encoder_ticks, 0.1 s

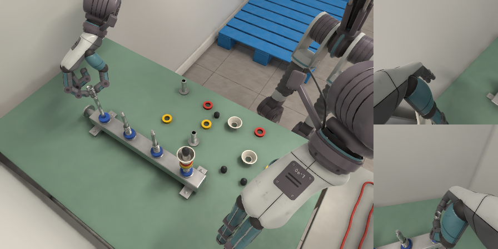R joints 93 63 -92 99 57 -37 76, 788 -303 186, 12 45 -88, 97 -26 0, 6, tips 24 39 133, 27 74 135, 9 56 78. L joints 66 43 -34 112 43 -95 39, 729 242 323, 0 0 -100, -100 0 0, 119, tips 21 13 152, 30 -130 154, 6 -130 154. Torso joints 522. Base. Camera 900 271 794, -35 -43 -83, -77 64 -2
3111,2767,1000,3178,2699,1631,2912,6,24,39,133,27,74,135,9,56,78,2800,2539,1664,3319,2533,968,2494,119,21,13,152,30,-130,154,6,-130,154,522,0,0,2048

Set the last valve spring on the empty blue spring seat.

3099,2763,1001,3173,2688,1640,2918,0,24,46,130,28,67,132,9,56,78,2800,2539,1664,3319,2533,969,2494,119,21,13,152,30,-130,154,6,-130,154,522,0,0,2048
